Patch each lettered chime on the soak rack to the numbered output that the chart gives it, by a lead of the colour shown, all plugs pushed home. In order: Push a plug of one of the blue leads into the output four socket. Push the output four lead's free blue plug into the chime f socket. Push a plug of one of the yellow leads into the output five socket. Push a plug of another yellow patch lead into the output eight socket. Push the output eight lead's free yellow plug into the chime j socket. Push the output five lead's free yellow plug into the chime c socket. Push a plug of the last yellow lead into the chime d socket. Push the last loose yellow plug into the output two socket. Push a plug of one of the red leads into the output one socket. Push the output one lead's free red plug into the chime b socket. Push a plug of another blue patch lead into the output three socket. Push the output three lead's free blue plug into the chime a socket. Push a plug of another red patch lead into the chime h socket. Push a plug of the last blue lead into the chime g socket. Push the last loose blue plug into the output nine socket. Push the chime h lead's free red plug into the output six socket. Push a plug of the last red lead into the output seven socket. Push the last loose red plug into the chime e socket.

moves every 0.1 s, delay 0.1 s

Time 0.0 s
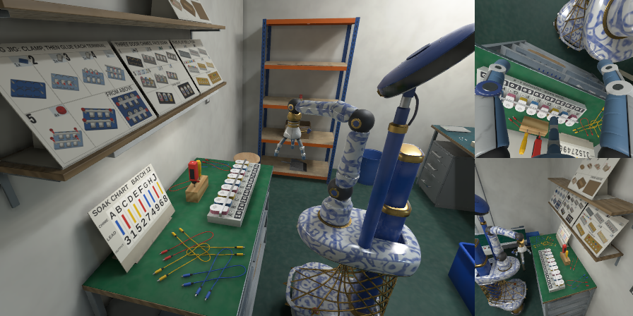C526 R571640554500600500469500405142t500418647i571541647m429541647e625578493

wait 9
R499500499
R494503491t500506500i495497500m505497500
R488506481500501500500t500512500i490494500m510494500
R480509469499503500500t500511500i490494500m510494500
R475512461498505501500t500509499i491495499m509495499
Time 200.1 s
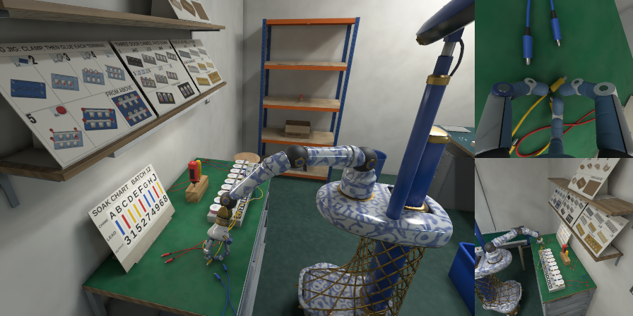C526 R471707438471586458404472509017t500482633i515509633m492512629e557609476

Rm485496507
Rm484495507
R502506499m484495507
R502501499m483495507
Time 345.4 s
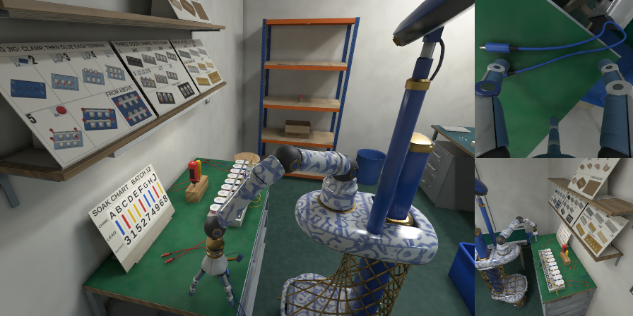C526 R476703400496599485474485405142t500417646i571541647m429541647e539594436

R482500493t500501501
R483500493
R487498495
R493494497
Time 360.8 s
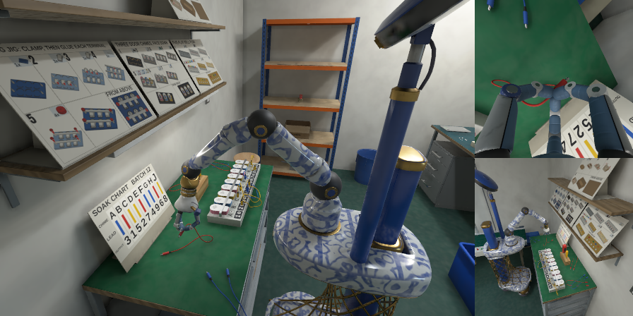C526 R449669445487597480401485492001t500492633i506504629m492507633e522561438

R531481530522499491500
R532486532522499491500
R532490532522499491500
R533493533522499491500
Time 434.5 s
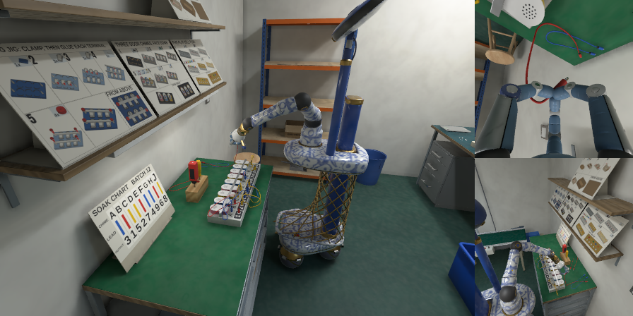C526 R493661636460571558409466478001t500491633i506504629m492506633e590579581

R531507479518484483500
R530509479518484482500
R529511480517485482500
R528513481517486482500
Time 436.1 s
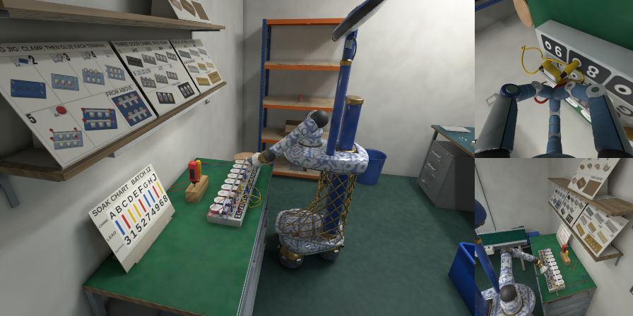C526 R522686616465556575432539438001t500491633i506504629m492506633e606598567

hold
hold
R498502500
R496504501499500500500
R494506501
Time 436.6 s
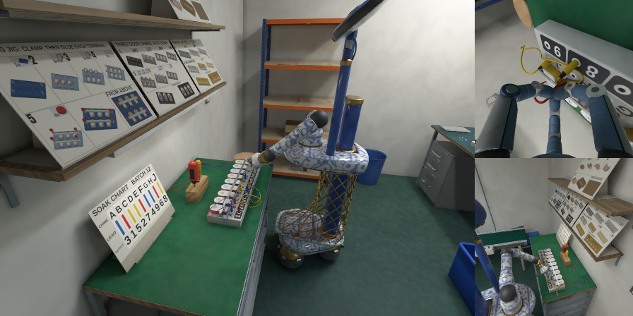C526 R521687616465556575432539438001t500491633i506504629m492506633e605598567

R494506500
R495505501
R496505502
R497504502
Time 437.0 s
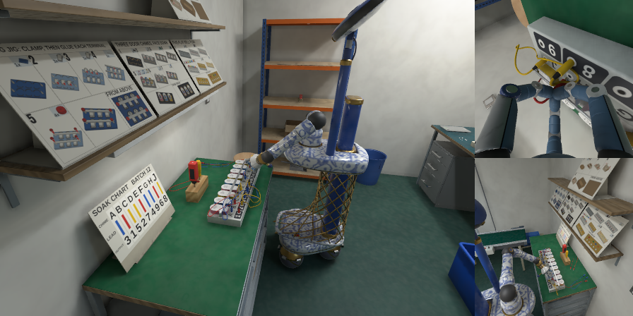C526 R519689617465556575432539438001t500491633i506504629m492506633e603600567

R497504502
R497503502
R497503502
R497503502
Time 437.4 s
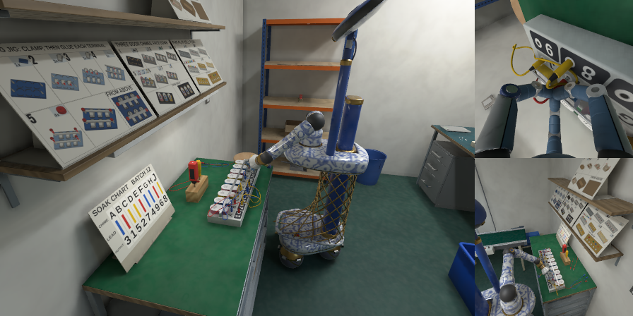C526 R518691617465557575432539438001t500491633i506503629m492507633e602602567

R497503502
R499502501498500499500
R501502500497500499500
R502503500495500498500
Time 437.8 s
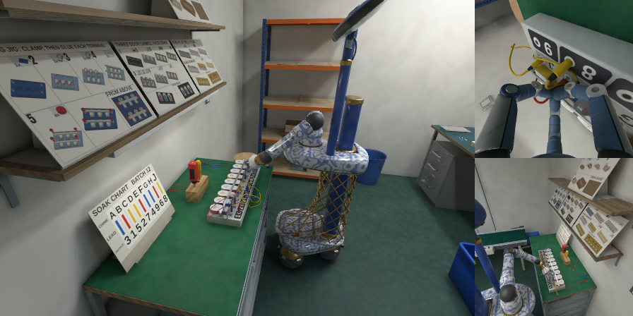C526 R518691618465558573432538437001t500491633i506503629m492507633e601600568

R502503499494500497500
R501502498492500496500
R501502499492500496500
R500502500494500497500
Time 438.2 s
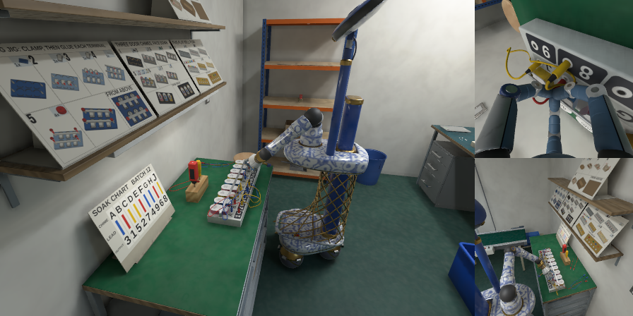C526 R518692617468567567434535434001t500491633i506503629m492506633e598594571

R500502499496500498500
hold
hold
R500503500499500500500
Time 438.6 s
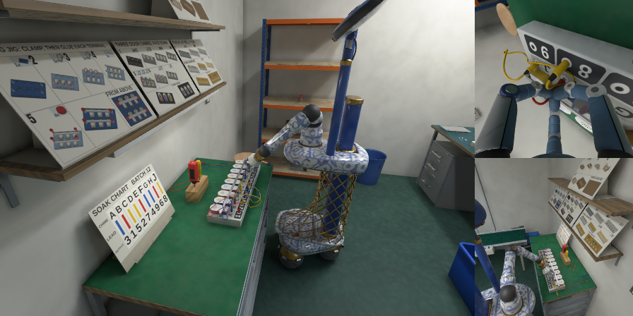C526 R518692617469569565434534433001t500491633i506503629m492506633e596591572

hold
hold
hold
R500504499
R500506500
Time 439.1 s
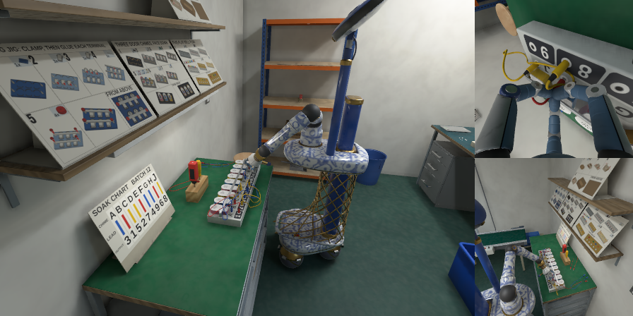C526 R518692617469570565434534432001t500491633i506503629m492506633e596591572

R500507500
R500507500
R500506500
hold
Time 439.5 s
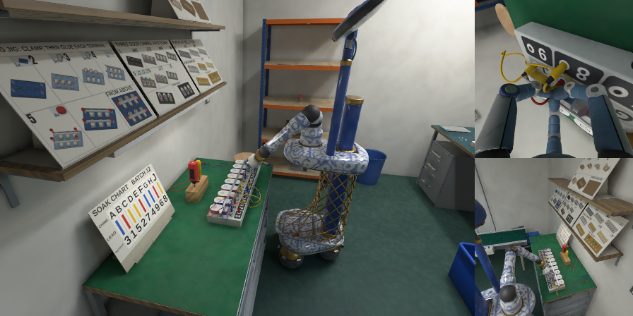C526 R519693617469570565434534432001t500490633i505503629m492506633e596592572

hold
R500503500
R500501499
R500500499
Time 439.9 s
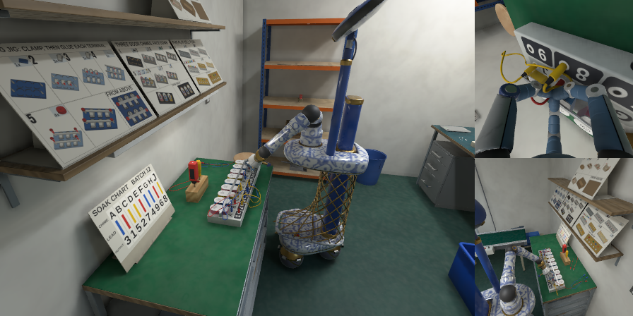C526 R519693617469570565434534432001t500490633i505503629m492506633e596592572

R500499499
hold
hold
hold
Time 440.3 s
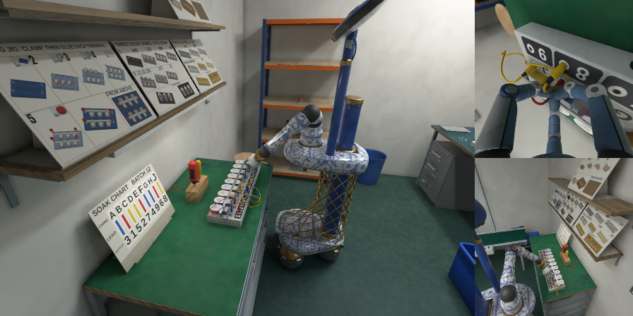C526 R519693617469570565434533432001t500491633i506503630m492506633e596592572

Ri497499497m508494493
Rt500501498i502501500m502498496
Rt500494500i508505502m495501499
Rt500491501i510506503m493503500
Rt500491501m492503501
Rt500495500m495502501
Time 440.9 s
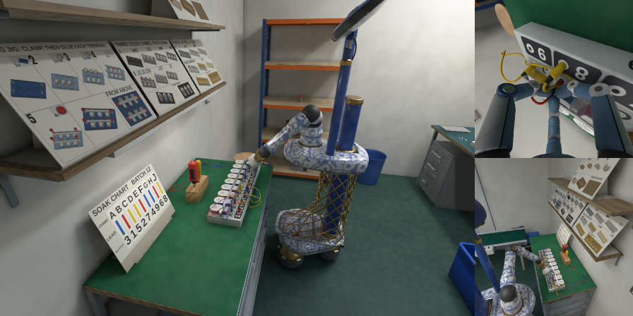C526 R519693616469570565434533432014t500484633i512507631m487508632e596592572

Rt500499499i503502502m498501500
Ri503502502
R501496497
R503489491i503502502
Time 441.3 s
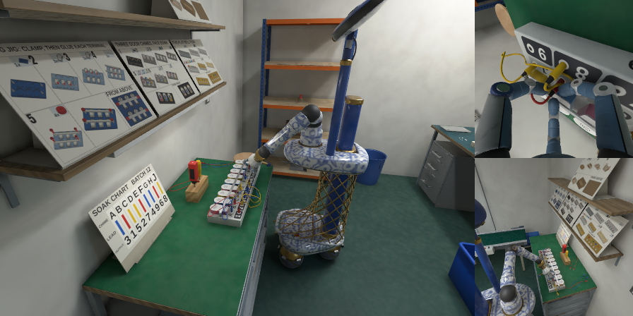C526 R519692616469570564434533432019t500482632i515509632m484509633e597591572

R497482487500499499500
R483478488501497498500i501500500
R469480495502493495500i499499499
R461488503502487491500
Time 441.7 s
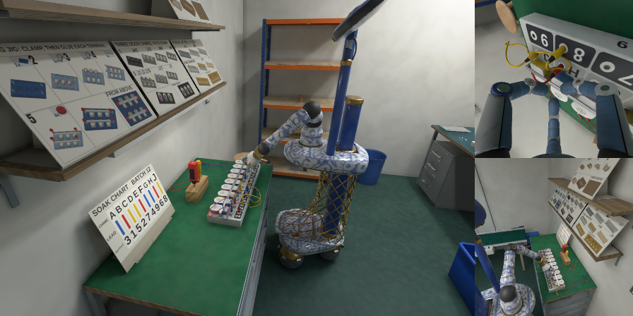C526 R513684612469570564439537430021t500482632i517510633m484509633e594587575

R459495508502483489500
R458498510503480488500e469499518
R458498510504479488500e471500518
R458499510504478488500
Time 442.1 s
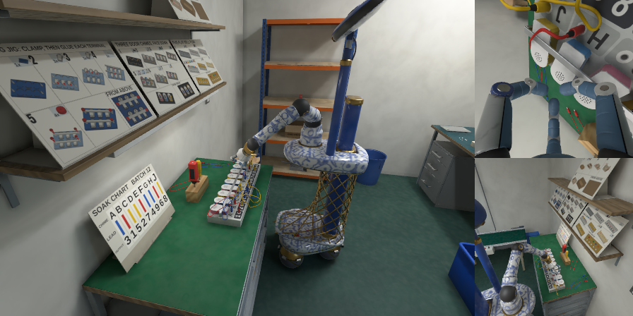C526 R495683615465573559467549419020t500482632i516509633m484509633e581586583

R459500510503479489500
R459500510504479490500
R460499512504478490500
R464500517504478490500
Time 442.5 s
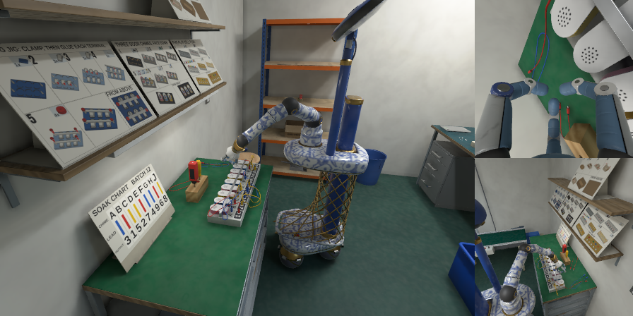C526 R478683620461576552500557418020t500482632i516509633m484509633e569587593

R466499523505478491500
R468499527505478492500
R470499529505478492500
R470499530505477492500
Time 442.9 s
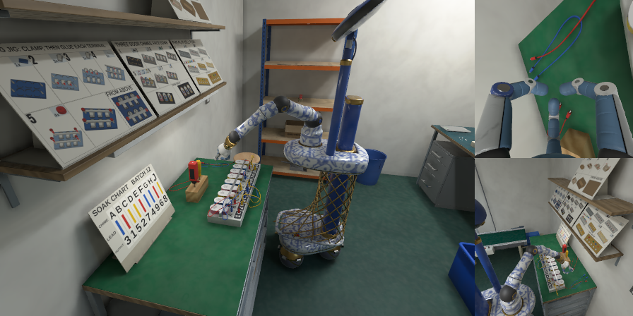C526 R465682630456578545532561427020t500482632i516509633m484509633e559586606

R470499530506477492500
R470499531506478493500
R470500530506481494500
R471501529504485496500
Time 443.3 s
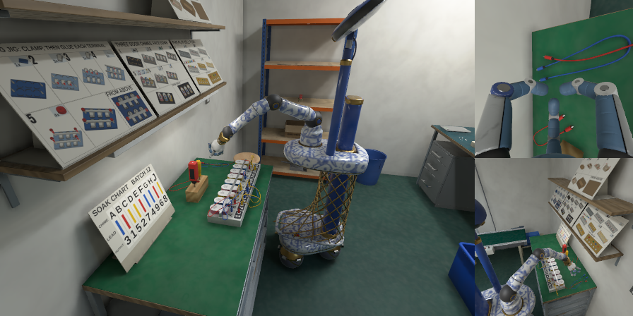C526 R452682643452579539558561446020t500482632i516509633m484509633e550588621

R476505524503490498500
R484509516501495500500
R492510508
R496506503
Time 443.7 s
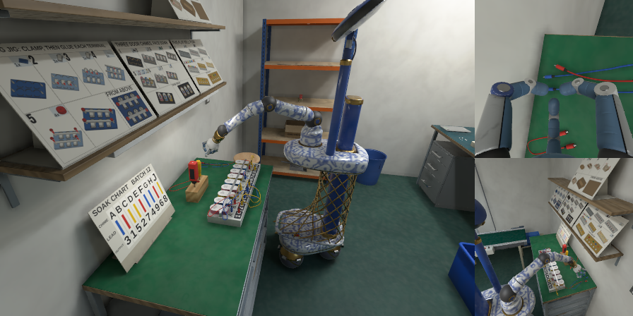C526 R444685650450579536564562454020t500482632i516509633m484509633e546594629

R499503501
R500501500
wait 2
Rt500503502i499500502m500500502
Rt500514506i502503511m497501511
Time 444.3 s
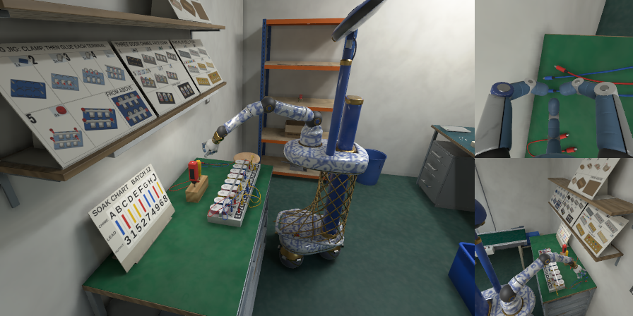C526 R444685650450579536564562454020t500482632i516509633m484509633e546595629

Rt500531506i497501518m502498518
Rt500543498i496502518m502498518
Rt500537492i495501512m503498512
Rt500523490
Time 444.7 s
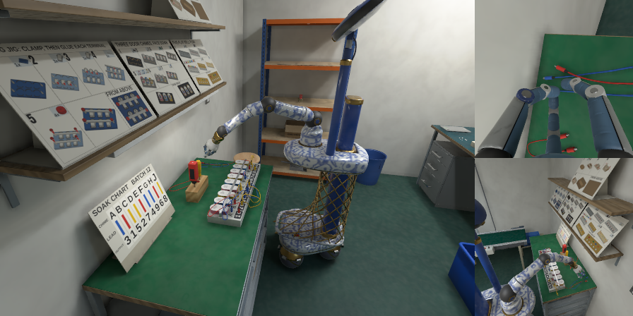C526 R444685650450579536564562454023t500517639i516513653m482510653e546595629

Rt500508496m503498501
Rt500500501i497498499m503498499
Rt500492506i495495492m508496492
Rt500479512i497495477m504498475
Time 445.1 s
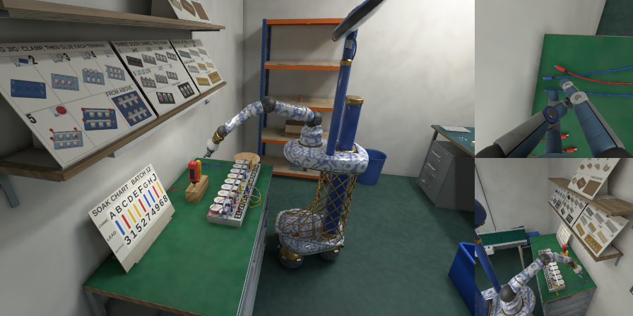C526 R444685650450579536564562454022t500529634i510511654m488506654e546595629

Rt500474512i503497461m500500460
Rt500478509i510502461m492505462
Rt500484508m493507474
Rt500491505i501504489m498504489
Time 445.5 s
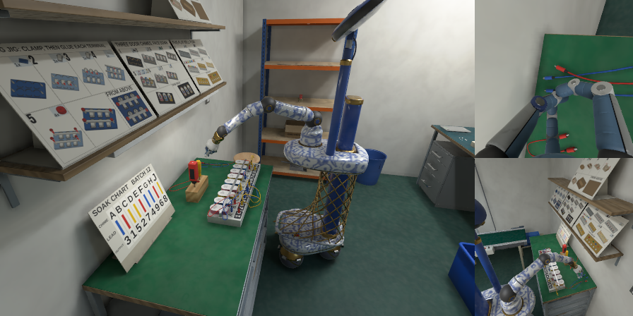C526 R444685650450579536564562454010t500508643i514507616m486506616e546595629

Rt500494502i502502496m497502497
Rm499501498
R496506502t500496501
R490516505
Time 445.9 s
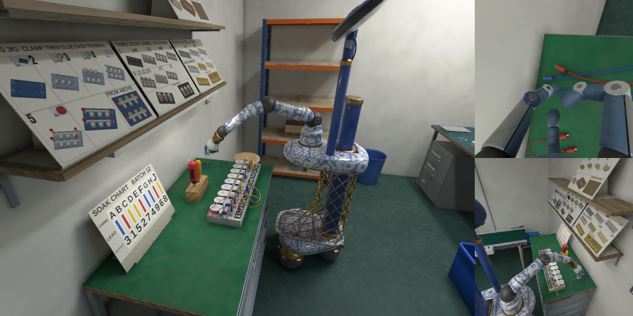C526 R444685650450579536564562454009t500500647i516509608m484509609e545596629

R485526507
R485532507
R489532506
R494528503
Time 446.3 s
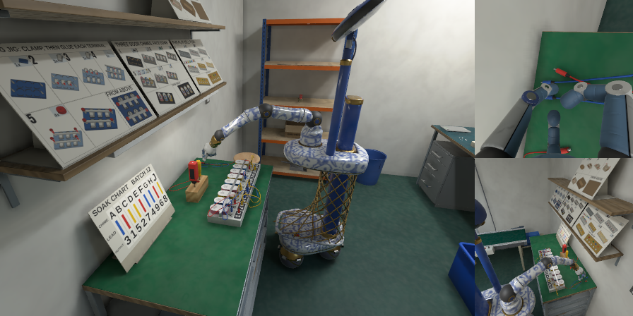C526 R438697653451579536564561453009t500500647i517510608m484509608e541610633

R498521501
R500515500
R500511500
R500508500
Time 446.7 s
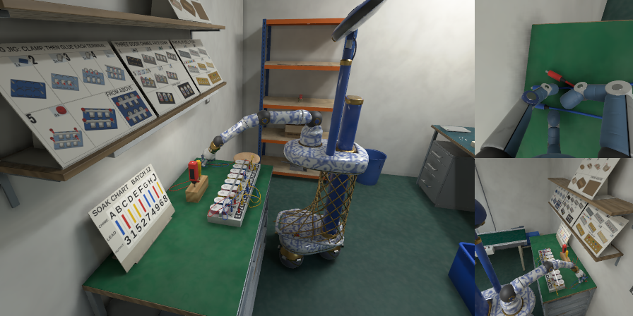C526 R438705653450579536564562454009t500500647i517510608m484509608e540617633

R502506503
R505503510
R508503516
R510502518
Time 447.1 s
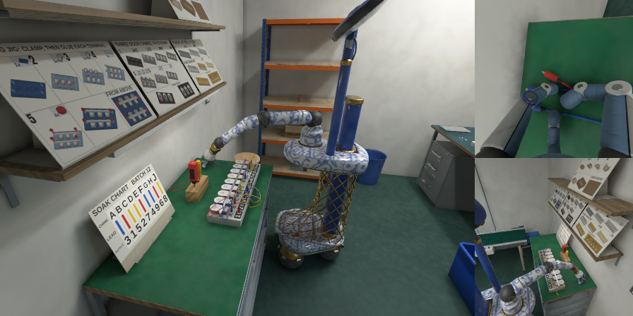C526 R438706655449579536563562454009t500500646i517510608m484509608e540615634

R511502519
R510502520
R508497517
R505488511
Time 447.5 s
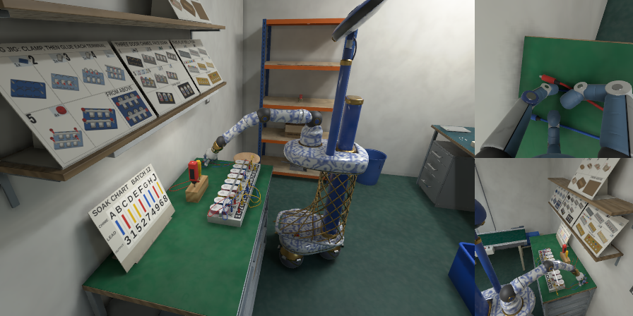C526 R442706661449578535563562454009t500500646i517510608m484509608e541610635

R502474504t500499501
R501461500e506471500
R500456500e508469501
R500458500t500501500e508471503
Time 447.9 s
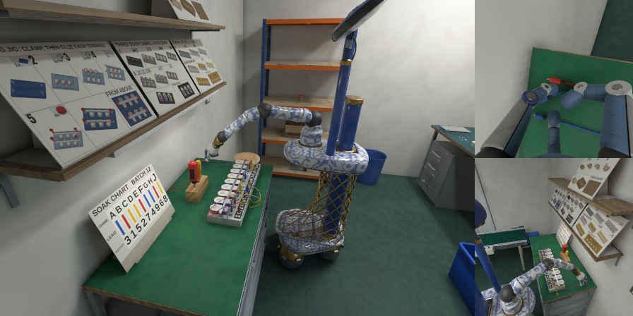C526 R443695663450579536563562454010t500499647i517510608m484509608e543600636

R500469500500500499500e506480504
R500485500
hold
hold
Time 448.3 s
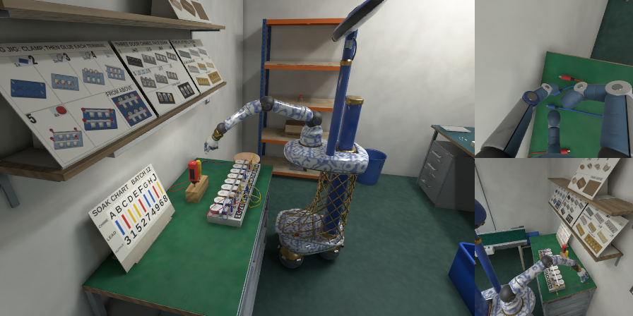C526 R443684663450579536564561454009t500500647i517510608m484509608e545594637

hold
hold
Rt500495501i501500504m499501504
Rt500476507i508505522m492505522
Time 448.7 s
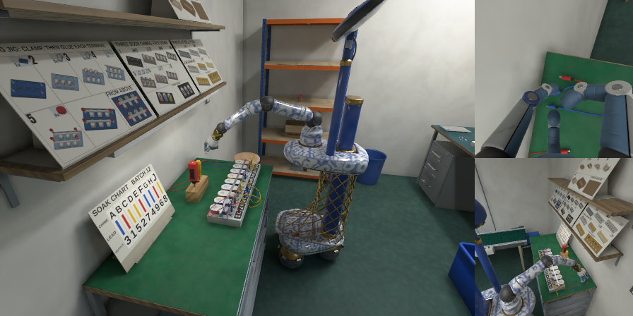C526 R443685663450579536564561454009t500500647i517510608m484509608e544594637

Rt500450507i529517537m471517537
Rt500432501i543525534m457525534
Rt500441493i545526517m454526517
Rm470517503
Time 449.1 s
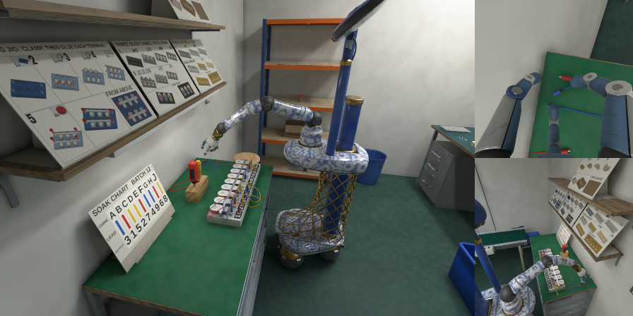C526 R443685663450579536564561454098t500442654i549528647m451528647e544594637

Ri515508498m485508498
Rt500495498m495503499
hold
R500499498496505502500t500506500i494497500m505497500
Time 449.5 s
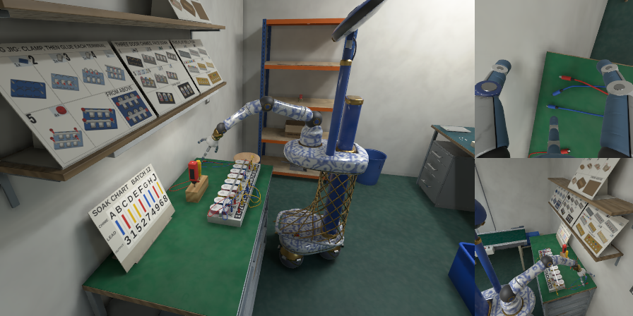C526 R443685663450579536564561454142t500418647i571540647m429541647e544594637

R500499493489514506500t500512500i489494500m511494500
R500499491483521510500t500512500i489494500m510494500
R501500492479526511500t500509500i490495500m509495500
R501500494477528511500t500506500i490494500m510494500
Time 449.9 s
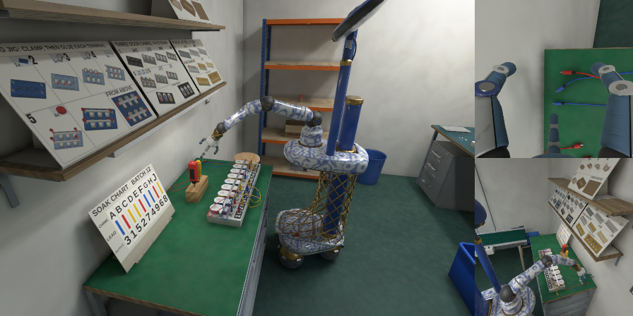C526 R443684661450580533545557431123t500430647i560534647m440535647e545594636

R500500495476529511500t500505500i490494500m510494500
R500500494476529510500t500505500i490494500m509495500
R501500495477529509500t500507500i490494500m510495500
R500499495477529509500t500508500i490494500m510494500
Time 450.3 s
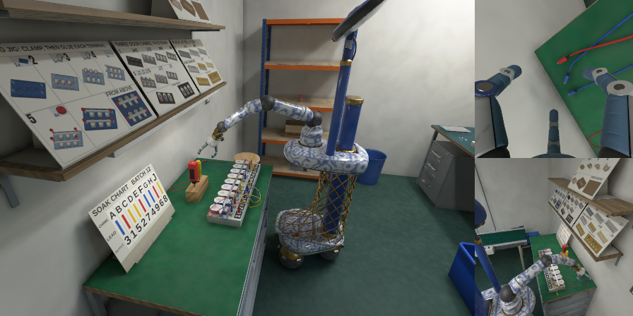C526 R443685658450582526503532405101t500437647i548528647m450529647e545593636

R500499494476529509500t500508500i490494498m510494500
R500499494476530508500t500509500i490494494m510494496
R500499494476530507500t500509500i489494490m510494491
R500500494476530506500t500509500i489494488m510494488
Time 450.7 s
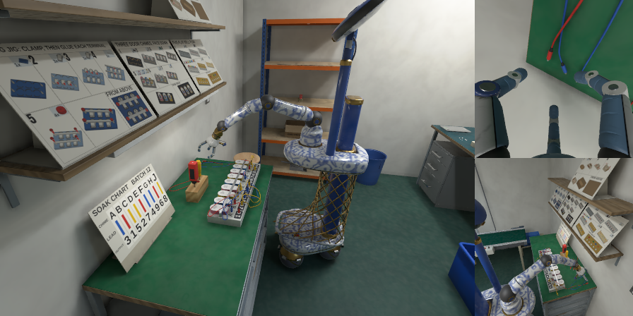C526 R443684655449584520460497409075t500447647i536520643m463521645e546592636

R500500494476530506500t500509497i490495491m510494489
R501500495476531505500t500511492i491495495m510494494
R501499494476530505500t500512488i492495498m509495497
R500499494477530504500t500512488i491495499m509495499
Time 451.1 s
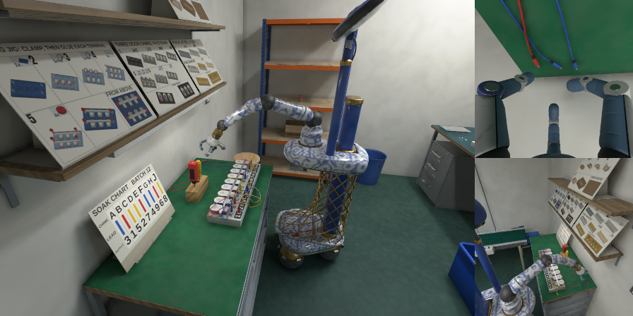C526 R443685653449585513427465441047t500460642i524514633m475514633e546591636

R500500494476531503500t500510493i496497500m505497500
R500500494476530503500t500508497i496498500m504497500
R500499495476530503500t500506499m503498500
R500499495476531502500t500505500i498499500
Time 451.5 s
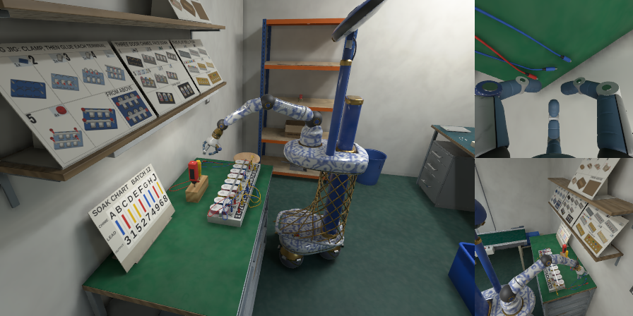C526 R443684650449586506414449493029t500473633i517510632m482510633e546591637

R501500494476531501500t500505500
R501500494476530500500t500506500e498502497
R500500495477530499500t500505500e500502497
R500500492477530499500t500501499i497498499m503498499e499502498
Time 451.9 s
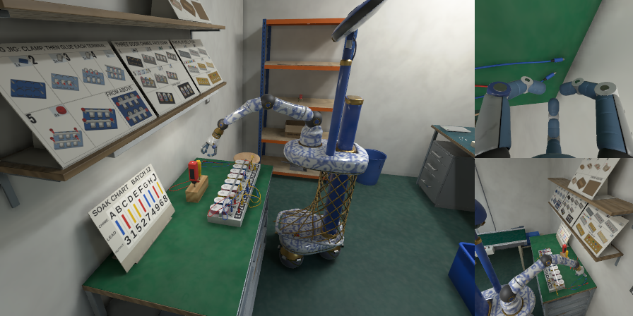C526 R443684647449586499424455547022t500479633i516509632m484509633e546592636

R500500490478529499500t500501500i499500500m501500500e500501497
R500499491483522499500t500501499i498499499m503499499
R500500495t500502501i501501501m499501501
R500500499498502500500t500501500m499501500
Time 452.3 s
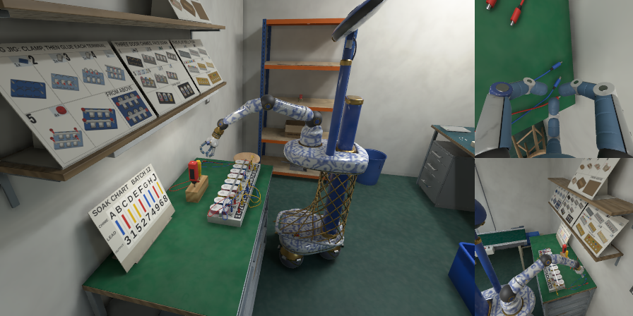C526 R443684644449586494447474580018t500481632i514508632m486508632e546592635

hold
hold
R500500500500500500500 B503500500
B510500500
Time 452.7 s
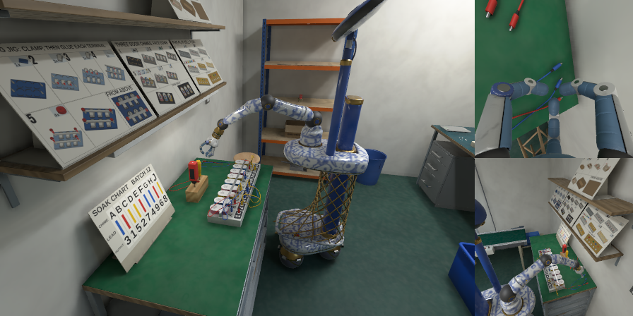C526 R443684644449586494447474581019t500482632i515509633m485509632e545592635

B519500500
B523500500
R500500500 B521500500
B513501500
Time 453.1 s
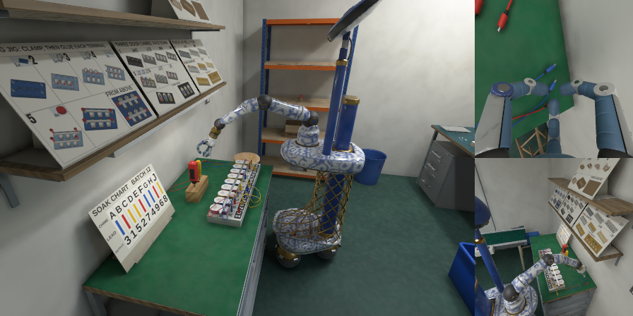C526 R435685646449586494447474581020t500482632i515509633m485509632e537592637

hold
hold
hold
hold
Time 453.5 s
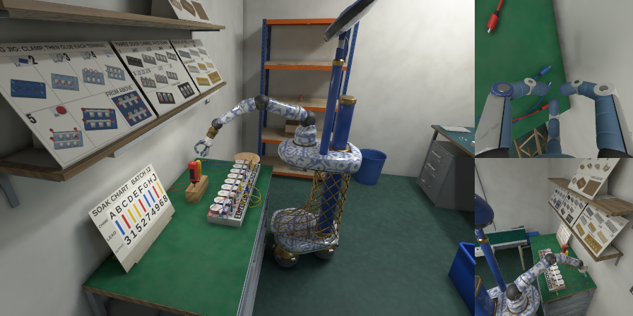C526 R433684646449586494447474581020t500482632i515509633m485509632e536592637

hold
hold
hold
hold
R500499500e501501500
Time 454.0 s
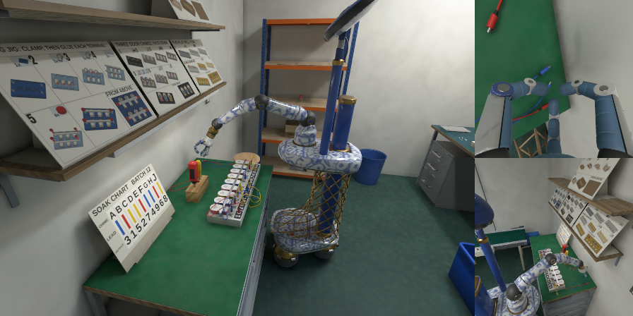C526 R433684646449586494447474581020t500482632i515509633m485509632e536592637

Re502503499
Re503505499
Re503506499
Re504507498
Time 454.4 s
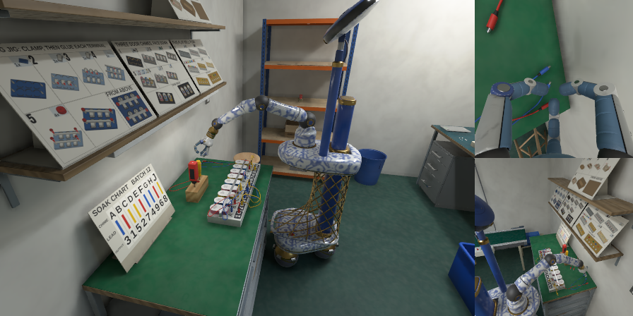C526 R433684646449586494447474581020t500482632i515509633m485509632e537594637

Re504509498
Re505510498
R500499500e505511498
Re505511498
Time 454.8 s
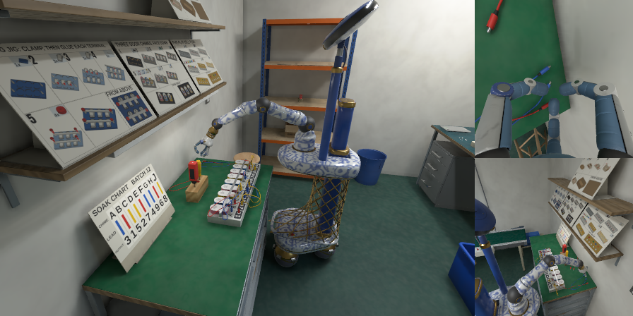C526 R433684646449586494447474581020t500482632i515509633m485509632e539598636

Re505512499
Re505513499
Re505513499
Re504513499
